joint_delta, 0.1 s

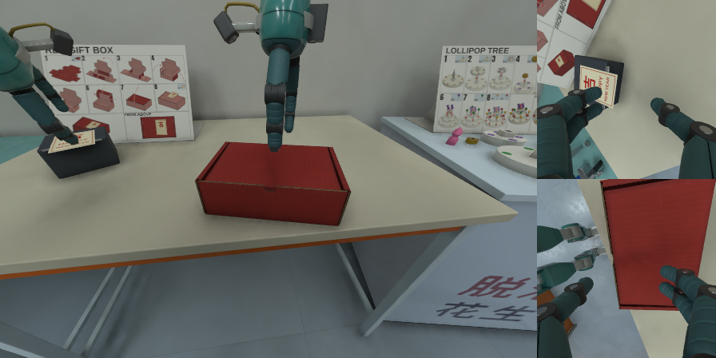R joints 109 37 -92 87 -69 77 -103, 450 -16 153, -13 2 -99, 98 -16 -13, 82, tips 0 -50 146, 12 49 146, -12 49 147. L joints 53 73 -39 116 -129 89 -87, 512 367 146, 45 26 -85, -59 -62 -51, 59, tips 0 39 145, 12 -38 147, -12 -38 147. Torso joints 473. Base. Head 0 35. Camera 196 0 242, 82 0 -57, 0 -100 0

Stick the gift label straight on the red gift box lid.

R500500500500500500500501t500500500i500499500m500499499 L496514456522387504489501t500500500i500499500m500500500 B500500500
